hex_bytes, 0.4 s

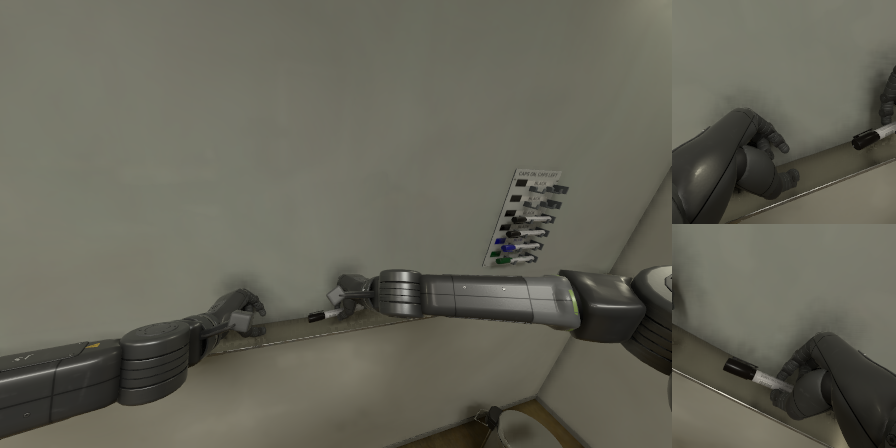R 38 379 433, -22 95 21, -27 -26 93, 4, tips 15 32 124, 16 59 126, 7 44 66, -10 41 59, -22 41 53. L -134 376 381, 42 79 45, 25 37 -89, 12, tips 15 -27 124, 16 -66 126, 6 -43 74, -10 -40 66, -21 -39 60. Base. Head -17 6. Camera 1232, 3 35 94, 100 -8 0

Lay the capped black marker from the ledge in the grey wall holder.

817803801800800800FFF8008008008008008008008008008008008008008008007EC7FF7F5800800800DDA8008008008008008008008008008008008008008008008007D07FF800800
